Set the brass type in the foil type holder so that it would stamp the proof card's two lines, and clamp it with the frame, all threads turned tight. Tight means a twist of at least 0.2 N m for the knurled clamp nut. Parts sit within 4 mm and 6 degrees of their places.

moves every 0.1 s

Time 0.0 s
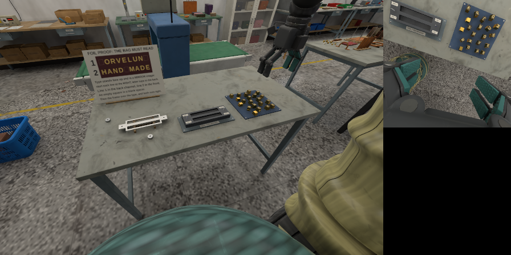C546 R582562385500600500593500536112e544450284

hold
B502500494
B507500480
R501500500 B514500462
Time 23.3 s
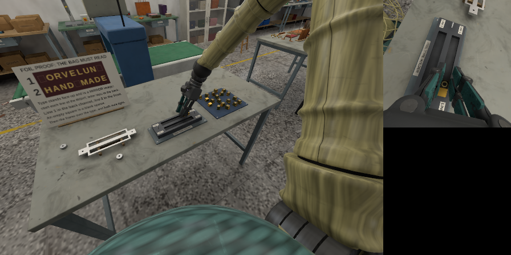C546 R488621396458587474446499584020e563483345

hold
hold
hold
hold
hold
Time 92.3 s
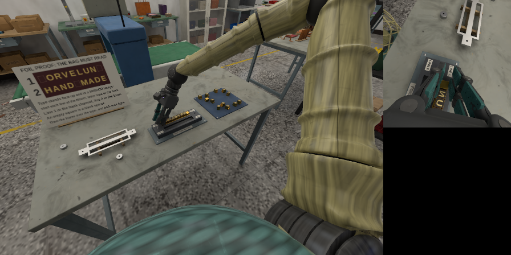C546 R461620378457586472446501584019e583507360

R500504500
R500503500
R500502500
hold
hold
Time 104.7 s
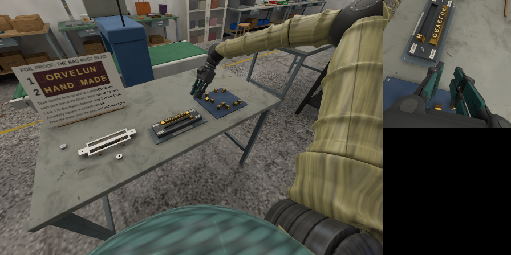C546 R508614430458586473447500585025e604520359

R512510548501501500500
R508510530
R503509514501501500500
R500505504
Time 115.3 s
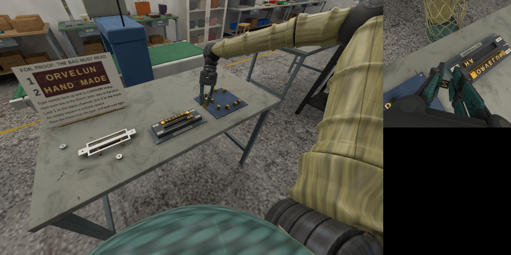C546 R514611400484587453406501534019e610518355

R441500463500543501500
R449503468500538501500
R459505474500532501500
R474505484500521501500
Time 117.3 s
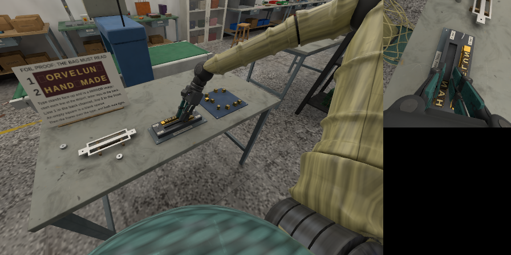C546 R489619385458586473447501585019e605509352

R501503501
R502502501
hold
R500501500
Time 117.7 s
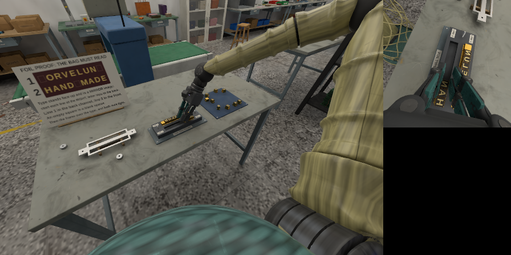C546 R490620385458586473447501585019e606509352

hold
hold
R500500500
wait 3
R499500500500500500510
R499500500500500500506
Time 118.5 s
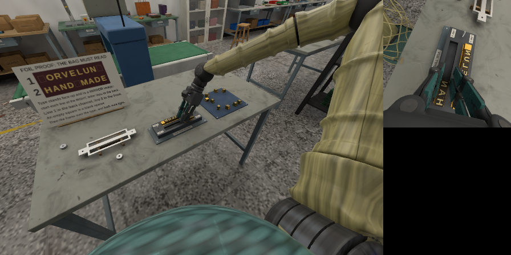C546 R490620385458586473447501585028e606509352

hold
hold
hold
hold
R500496499
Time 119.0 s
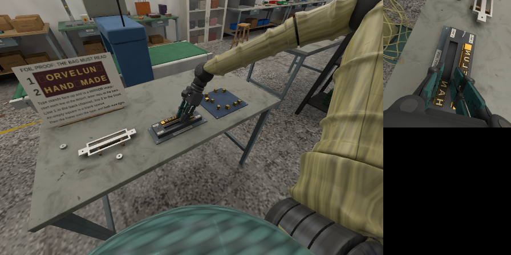C546 R490620385458586473447501585025e606509352

R500492500
R502489503
R505488508500499499500
R512489519
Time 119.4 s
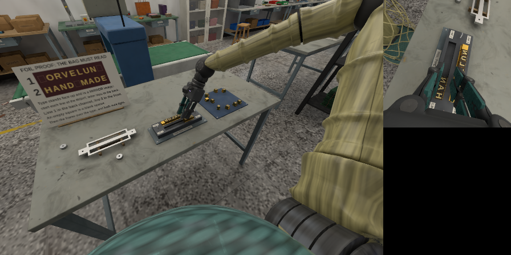C546 R492616388458587472446501584025e607508350

R519490531500499500500
R526494541500498500500
R530498547500498500500
R533500553500498500500
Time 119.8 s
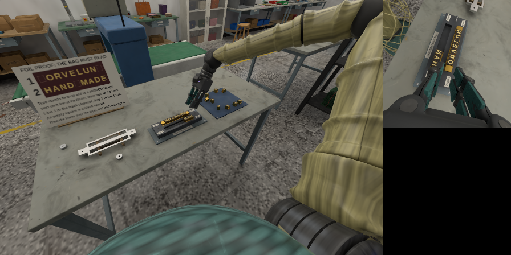C546 R503613406459586471444501583025e611513351

R536500557500498500500
R537500559501498500500
R538500560501498499500
R537500559501498499500
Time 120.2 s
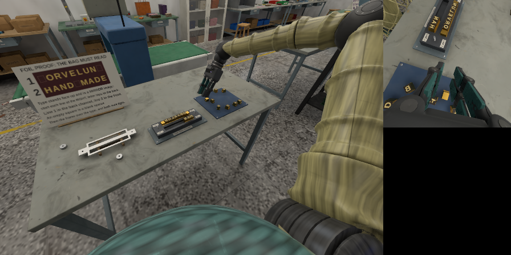C546 R520613432460586470441501581025e610521357

R535501557501498500500
R533502554501498500500
R531504549501498499500
R526507542501498499500
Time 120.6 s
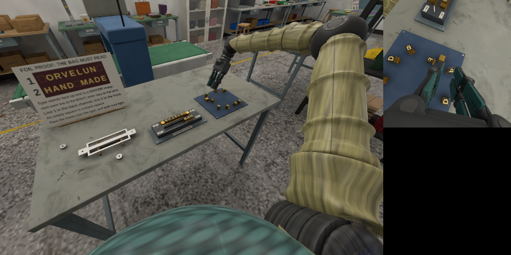C546 R534615455460586469439500579025e602530365

R520509534
R513510522
R506509510
R501505503
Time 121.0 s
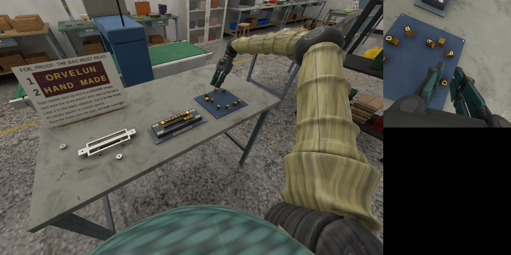C546 R539619463461586469438500579025e597537370

R499501500
hold
hold
R499503500
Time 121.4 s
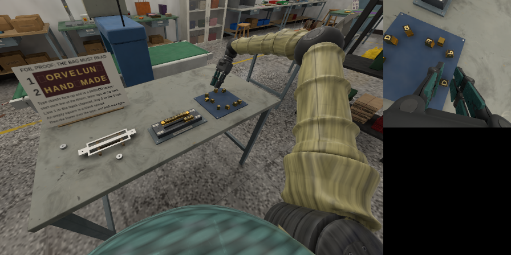C546 R539619463461587469438500579025e597537370

R498506500
R498510500499500500500
R499511500
R499509500
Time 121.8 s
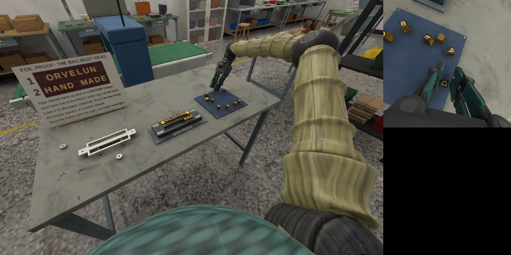C546 R539623464461586469438501579025e596539371

R499505499
hold
hold
R500500500500500500475
hold
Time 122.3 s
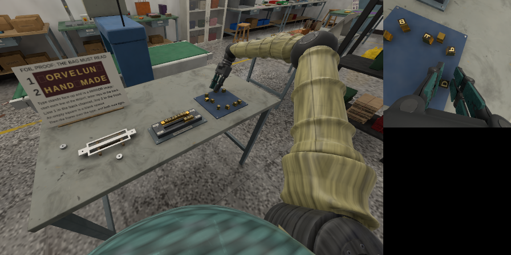C546 R539624464461586469438500579025e596540371

hold
hold
hold
hold
R499491499
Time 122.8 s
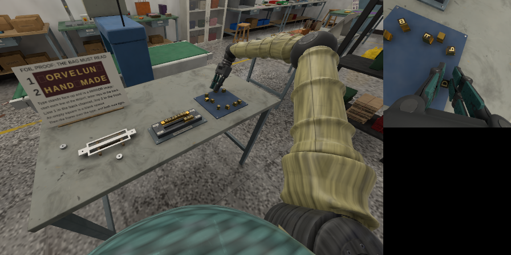C546 R539625464461586469438500579019e595540371

R499483499
R497476496e505491495
R494474491
R486475480
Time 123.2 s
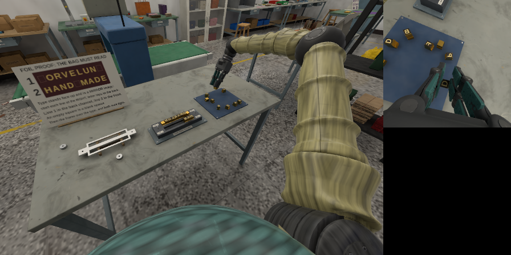C546 R537616462461586469438500579019e598536369

R478479467500501500500
R471486456
R467493450500502500500
R463498445
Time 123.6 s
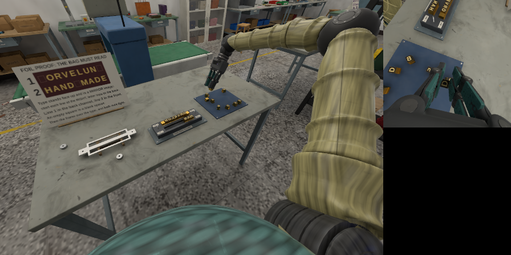C546 R526610444460587470440500580019e605525361

R460499441499502501500
R459499438499502501500
R458499437500502500500
R458499437500502500500e503482487
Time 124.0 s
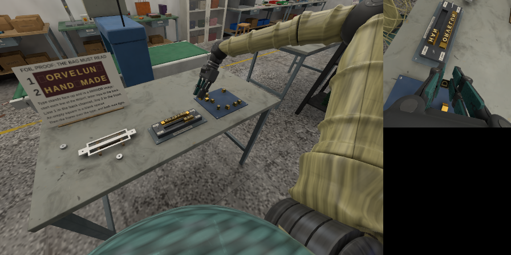C546 R509610418459587471442500582019e610516354

R460499439499502500500
R463500444499502501500
R466502449
R470504455499501500500
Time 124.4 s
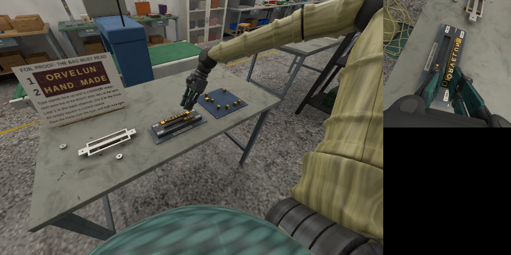C546 R493610394458587472445500583019e608508350

R475506463499502500500
R484506477
R493505490
R498504497
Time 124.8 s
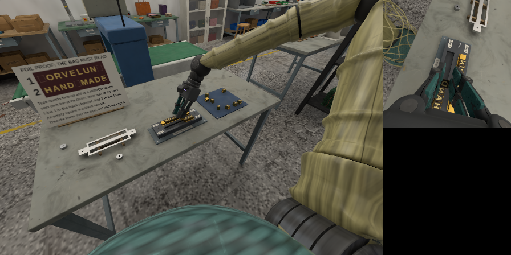C546 R486613383458587473446501584019e604505350

hold
hold
hold
R500500500
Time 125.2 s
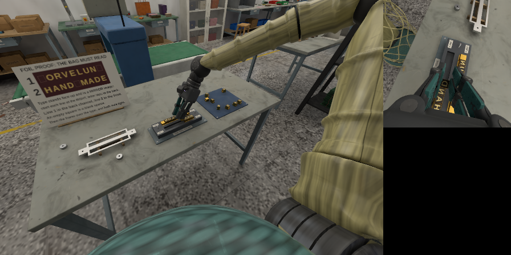C546 R486614382458586472446501584019e604505350

R500502501501500499500
R500504501
R500505500
R500506499
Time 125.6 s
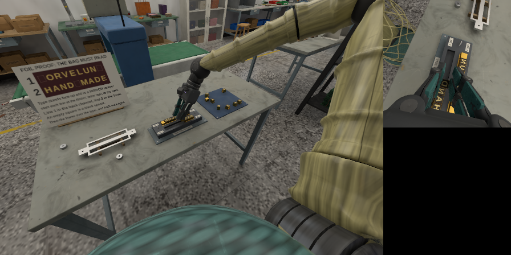C546 R486616383459587473446500584019e603505350

R500505499
R499505500
R499505500
R499506500
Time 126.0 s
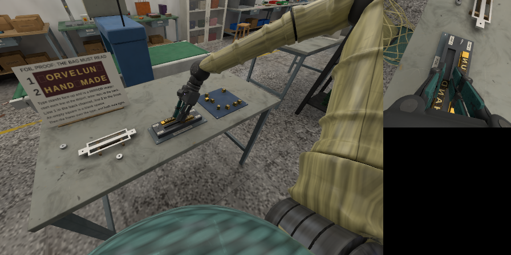C546 R486618383459587473446500584019e602506351

R500506500
R500505500
R501504501
R502502501
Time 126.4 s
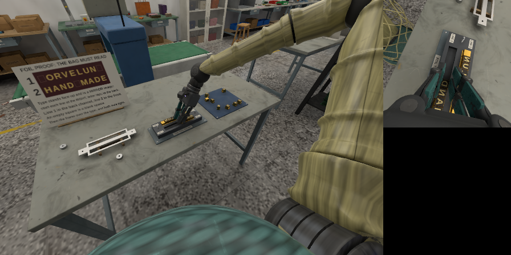C546 R486620383459587473446501584019e602507352

R501501501
hold
hold
hold
R500500500501500500510
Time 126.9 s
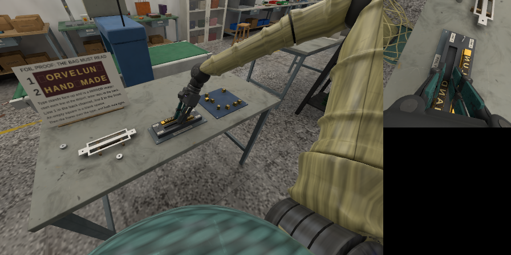C546 R486620383459587473446501584019e602507352

R500500500501500500506
hold
hold
hold
hold
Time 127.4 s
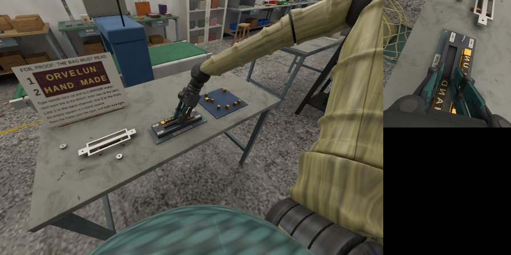C546 R486620383459587474446500584025e602507352

R499496500
R500491500500499500500
R502488503500497500500
R506488508500493500500
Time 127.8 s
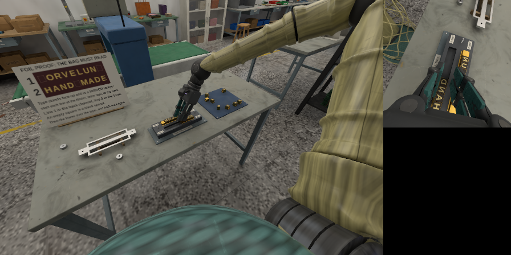C546 R487617384459587472443500582025e603506352

R514489519499483499500
R524491530499473499500
R531495542500464500500
R537498548500458500500
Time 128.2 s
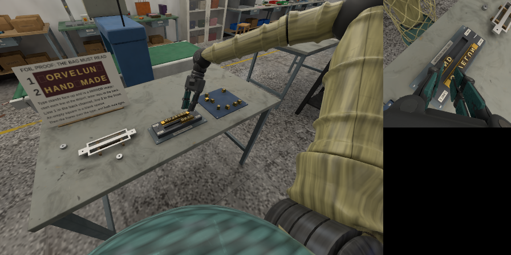C546 R498613399475587458414500550025e603514356

R540500553499455499500
R541501555499453499500
R540503555500453499500
R538504552500456499500
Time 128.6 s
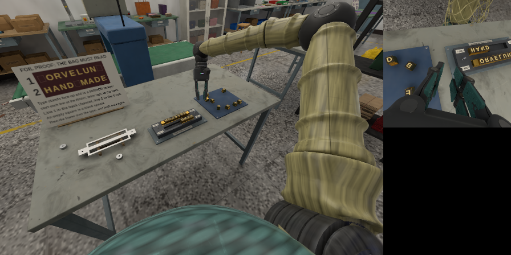C546 R516614422507587451401499485025e592524366

R533507545500462499500
R527510538501468499500
R517511524501479499500e489511508
R508510511501490499500
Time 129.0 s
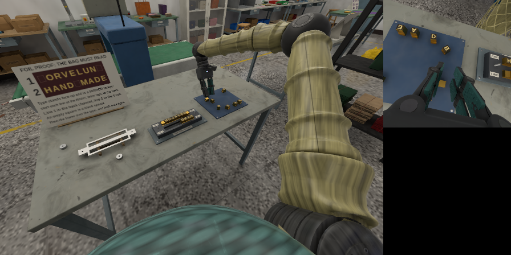C546 R526618436525587457414499449025e583530371

R503506503501496499500
hold
hold
hold
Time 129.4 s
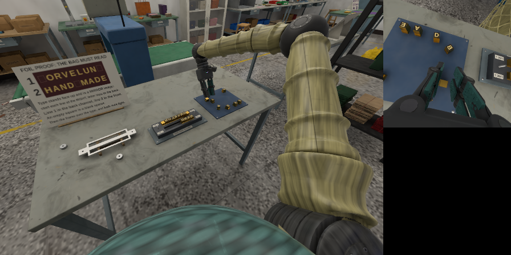C546 R526619437526587458415500447025e583530372

R499503500
R499507500
R499511500500499500500
R499511500
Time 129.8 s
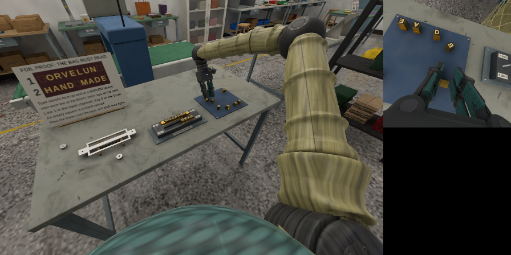C546 R526623437527587458416500446025e582532373

R499509500
R500506499
R500503499
hold
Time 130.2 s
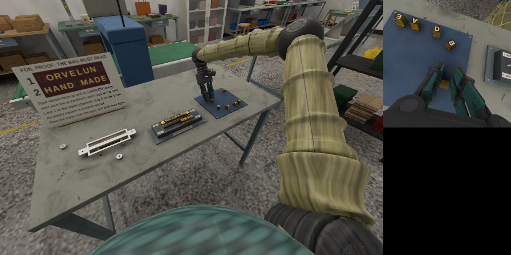C546 R526625437527587458416500446025e582533373

R499499500500500500475
hold
hold
hold
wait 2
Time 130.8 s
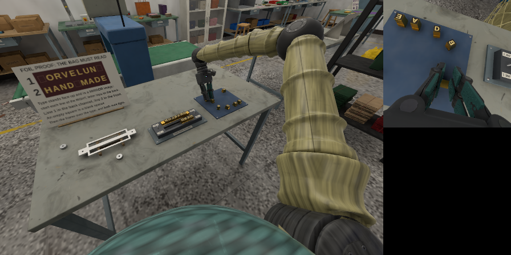C546 R526625437527587458416500446019e582533373

R500492499
R499483499500501500500
R497476496500503500500
R492474490500507500500
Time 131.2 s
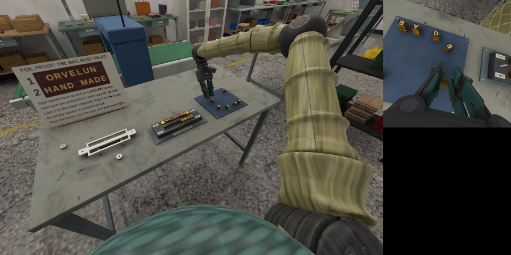C546 R525619436526587458415500448019e583530372

R483475477500517500500e512487491
R473478464500527500500e518487489
R464487452499536501500e522485486
R457494446499542501500e527485483
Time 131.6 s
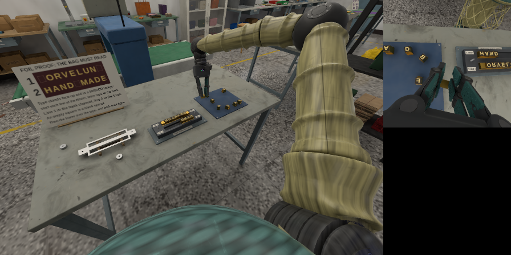C546 R515611422509587452402500482019e589523367

R454498442499546501500
R453499441499548501500
R454500442499547501500
R456501446500544501500
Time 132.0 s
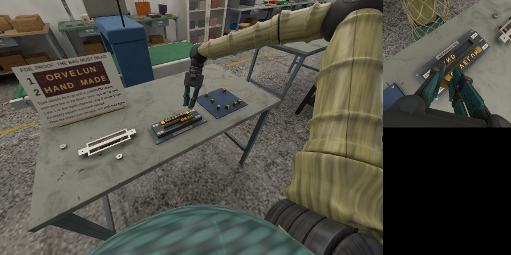C546 R495611397477587456412501548019e600515358

R463503454500539501500
R470505463500532501500
R481506477500520501500
R491505489500510501500
